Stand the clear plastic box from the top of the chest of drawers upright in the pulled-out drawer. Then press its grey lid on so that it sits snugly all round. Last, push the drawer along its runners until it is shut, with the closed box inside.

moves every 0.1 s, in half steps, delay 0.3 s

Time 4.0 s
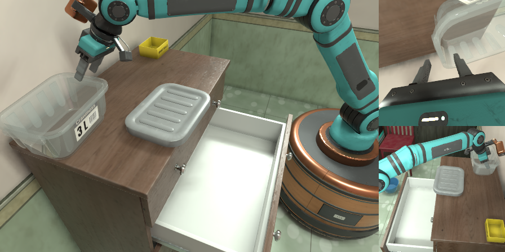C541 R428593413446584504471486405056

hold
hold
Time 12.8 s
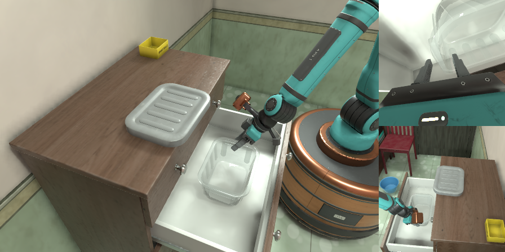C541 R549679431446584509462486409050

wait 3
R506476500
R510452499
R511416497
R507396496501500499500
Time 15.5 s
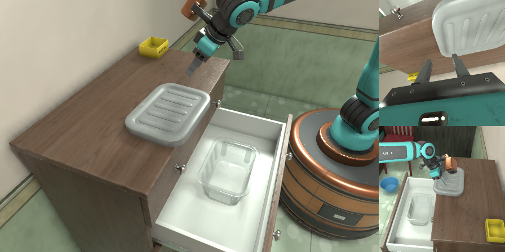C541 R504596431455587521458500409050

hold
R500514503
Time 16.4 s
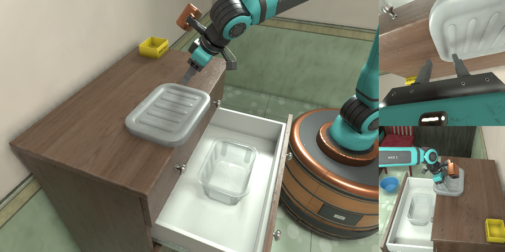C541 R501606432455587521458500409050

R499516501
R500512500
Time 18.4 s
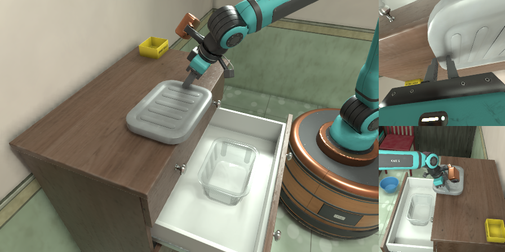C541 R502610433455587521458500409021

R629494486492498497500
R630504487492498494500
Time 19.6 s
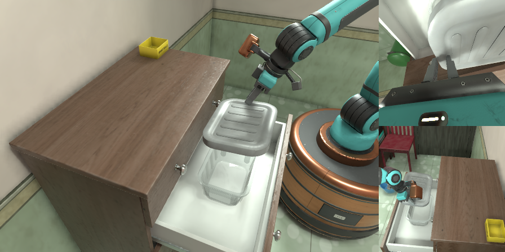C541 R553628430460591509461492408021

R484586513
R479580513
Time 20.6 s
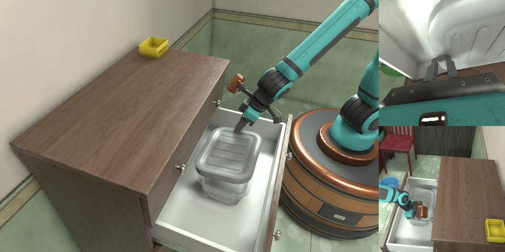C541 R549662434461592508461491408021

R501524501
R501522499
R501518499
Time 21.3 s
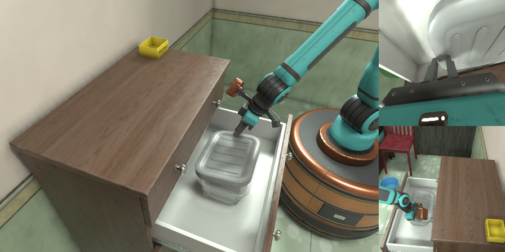C541 R549667434461592508461492408021

R509498483
R507500485501498501500
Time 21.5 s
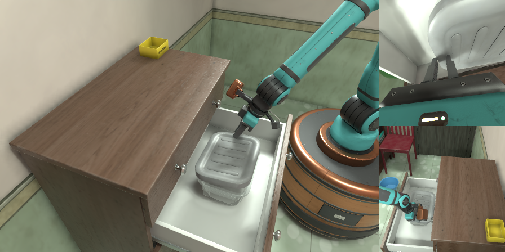C541 R549668434461592508461491408021

R506502489504498504500
R504504493506500506500
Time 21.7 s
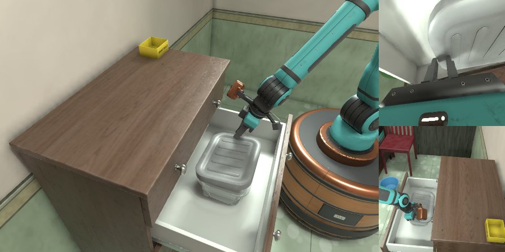C541 R549668432461592508461491408021

R504504496508500506500
R504504496510500507500
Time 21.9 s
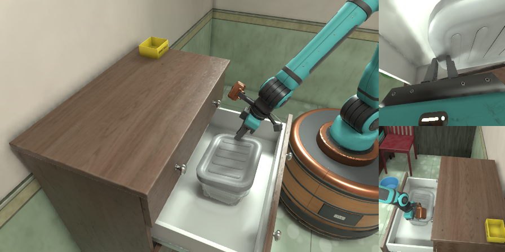C541 R550668431461592508461492408021

R504504496510500507500
R504506496510500507500
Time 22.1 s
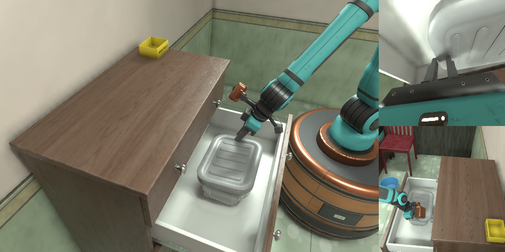C541 R550669430459591510462493408021

R503506497508498506500
hold
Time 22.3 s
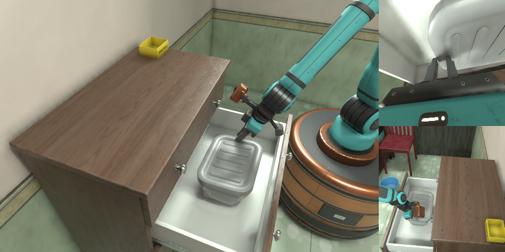C541 R550670430458590514462496408021

hold
hold
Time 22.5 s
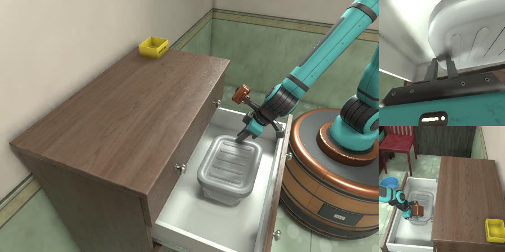C541 R551670429455588516461497408021

R501498501499500501500
hold
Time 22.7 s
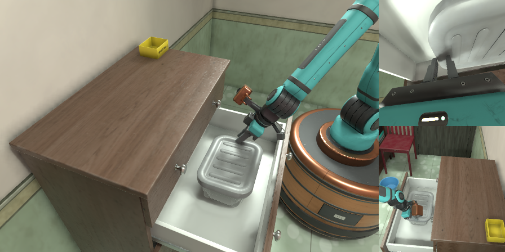C541 R551670429453587517462498408021

hold
R501498499
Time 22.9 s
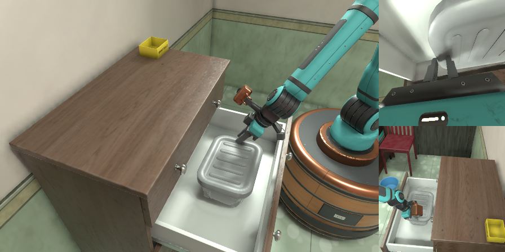C541 R551670429453587517462498408021

R501498501
hold
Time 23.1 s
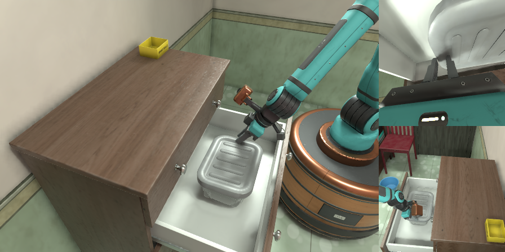C541 R551670429453587517462497408021

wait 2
R500496500500500500515
R500498500
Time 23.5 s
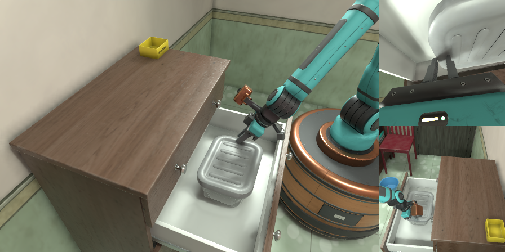C541 R551670429453587517462497408021

hold
hold
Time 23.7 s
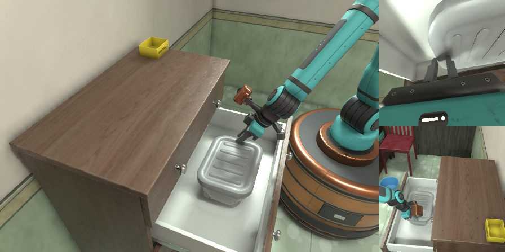C541 R551670429453587517462497408021

hold
R501488499504500499500
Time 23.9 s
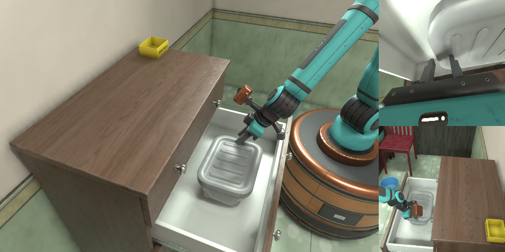C541 R551670429453587517462497408036

R501472496506500497500
R492462474504500496500
R478466446499500493500
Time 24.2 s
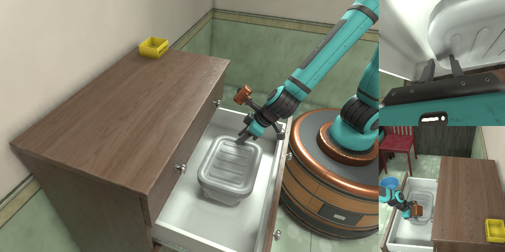C541 R551670429453587517462497408036

R463478416496500490500
R454486402496498490500
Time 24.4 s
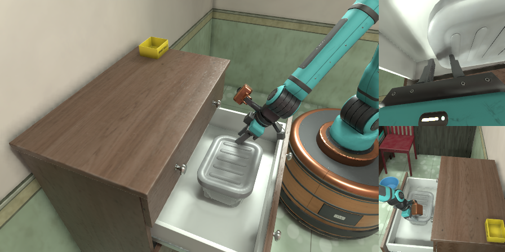C541 R551668429454587518462499408036

R454496402496500490500
R459504409494500491500
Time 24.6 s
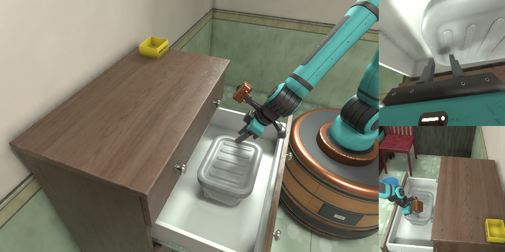C541 R549665425455587519462500408036

R471518433
R483528463
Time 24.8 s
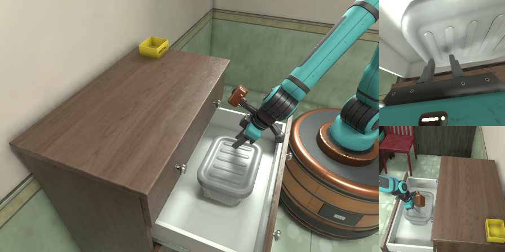C541 R545664416458589518462500408036

R496528487
R500520497
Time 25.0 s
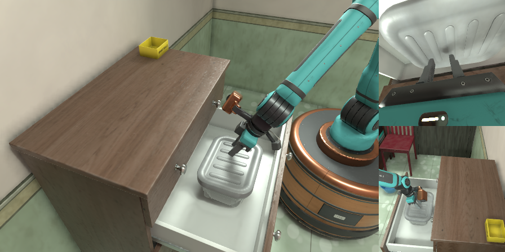C541 R542664409461590517462501408036

R501510501
R501510501
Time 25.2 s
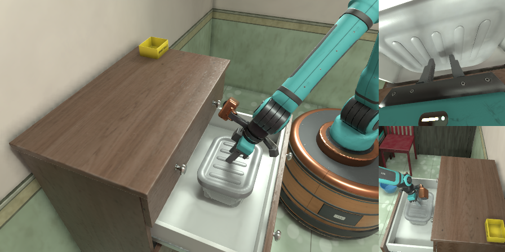C541 R539667402462591516462500408036

R501514501
R501516501
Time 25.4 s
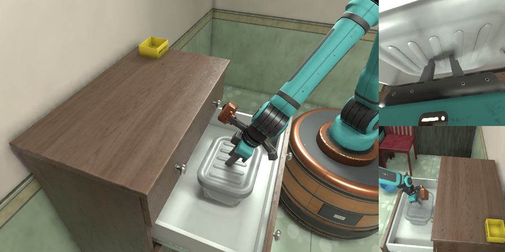C541 R539669402462591516462500408036

R501516501
R500516503
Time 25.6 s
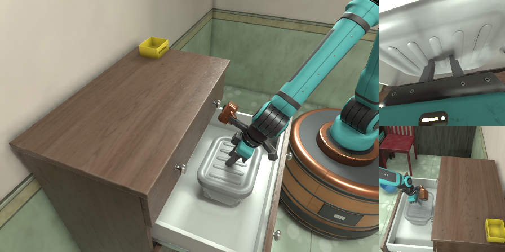C541 R539669402462591515462499408036

R500518503
R500518503
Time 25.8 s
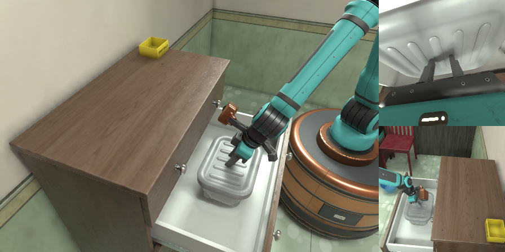C541 R539670402462591515462499408036

R501518501
R501520501
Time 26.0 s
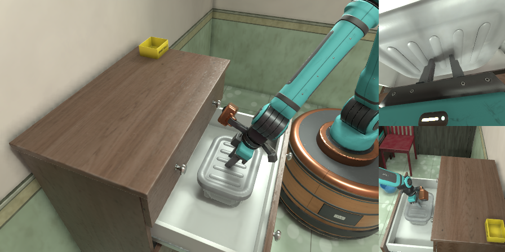C541 R539671402462591515462500408036

R501520501
hold
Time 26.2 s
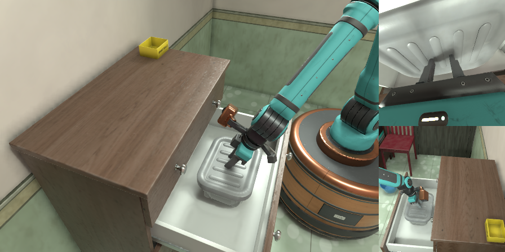C541 R539672402462591516462500408036

hold
R501498501
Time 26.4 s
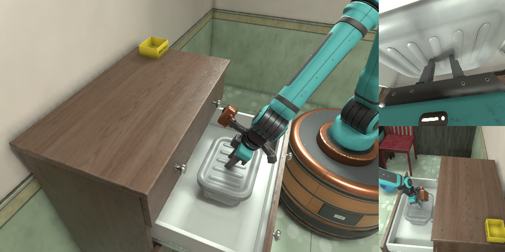C541 R539672402461591516462500408036

R507476499
R531454486500500503500
R564440471501500507500
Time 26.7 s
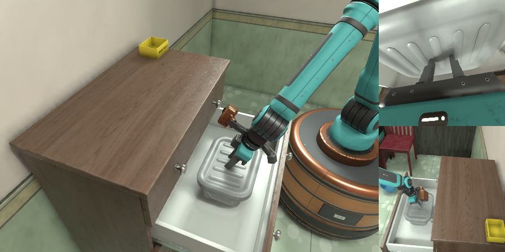C541 R539672402461591516462500408036

R592454457506500511500
R607476449507500513500
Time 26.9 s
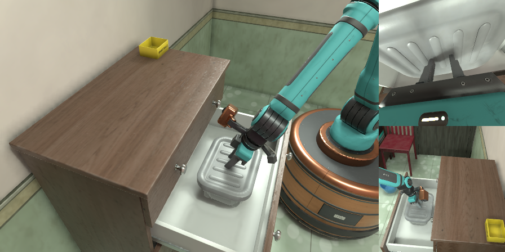C541 R539671402462591516462500408036

R611490442506500514500
R611492442506500514500
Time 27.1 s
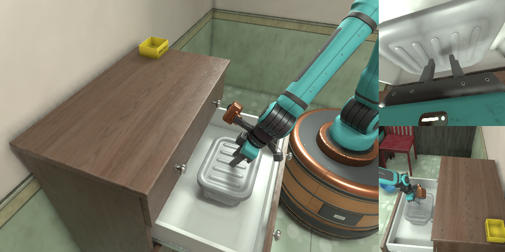C541 R544666399460590516462500408036

R615492443506500514500
R614494445506498514500
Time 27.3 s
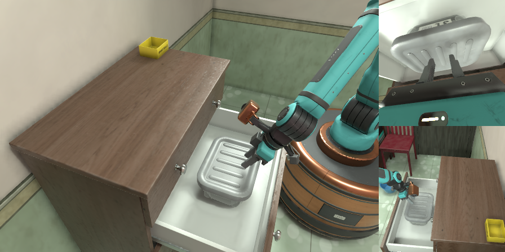C541 R551663396457589518462500408036

R609508446504498513500
R597530450506500511500
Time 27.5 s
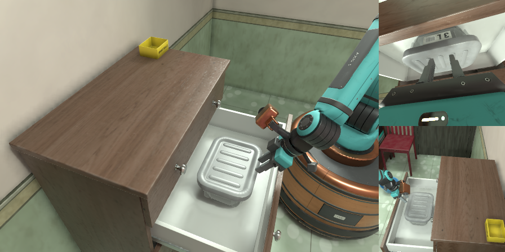C541 R564662389452585520462500408036

R564566468
R526588486
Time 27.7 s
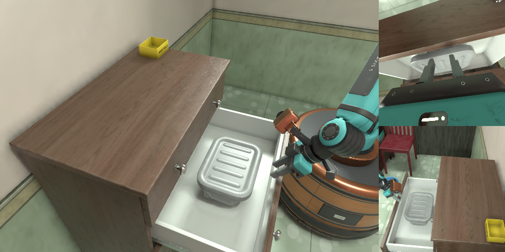C541 R572662385448583521462500408036

R487574507
R466540517
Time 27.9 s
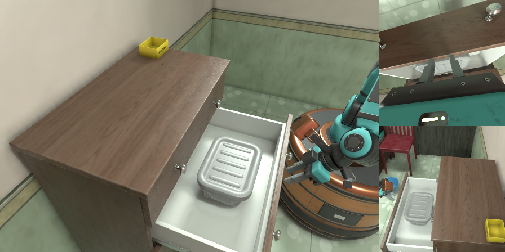C541 R584664379444579523462500407036

R460510519
R464500518
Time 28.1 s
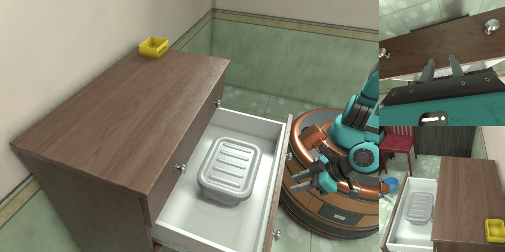C541 R587672377443578524462500407036

R462498518
R452498522500500503500
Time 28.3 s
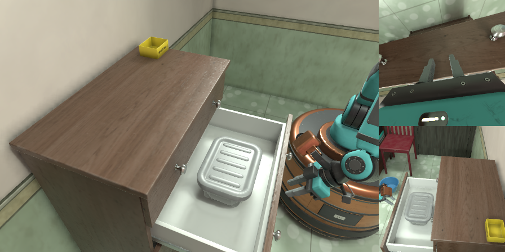C541 R584677378443579524462500408036

R423500533503500509500
R403500541505500517500
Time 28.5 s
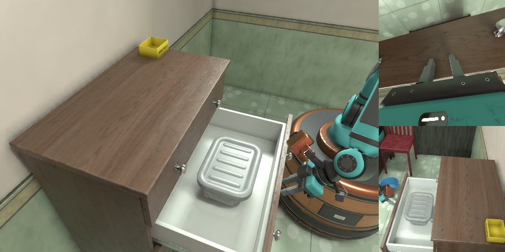C541 R581677379443579523462500407036

R389500547507500521500
R385500548508500523500
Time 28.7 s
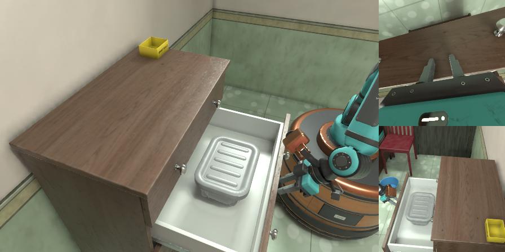C541 R578677381443579523462500407036

R385498548510500524500
R388498548510500524500
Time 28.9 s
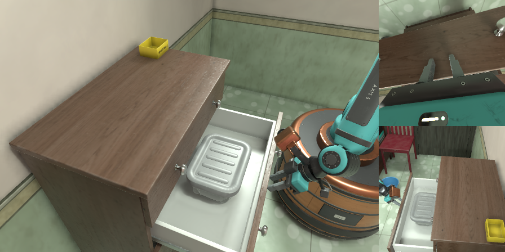C541 R569677384440576524462500407036

R388498548510500521500
R388498548508500520500
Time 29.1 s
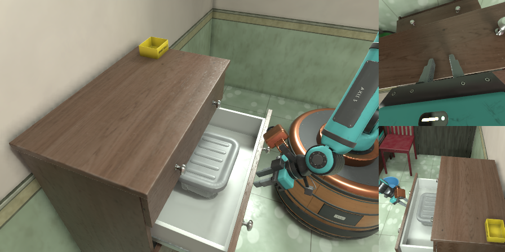C541 R558678389435571526462500407036

R388498548507500518500
R389498547507500518500
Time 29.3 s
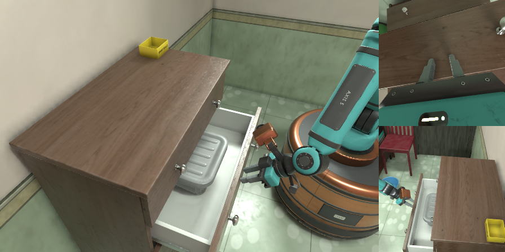C541 R548678393430565528462500407036

R392498547507500518500
R401496544507500518500
